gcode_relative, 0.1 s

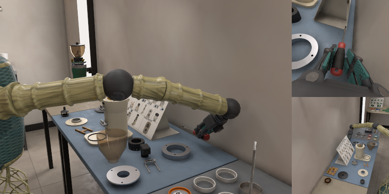R 952 -446 86, 0 71 -71, 100 1 0, 32. Base. Camera 151 -1365 594, 46 85 -27, 88 -48 -1

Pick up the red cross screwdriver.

G91 G1 X0.1 Y0.3 Z2.1 A0.0 B0.0 C0.0 S22.3
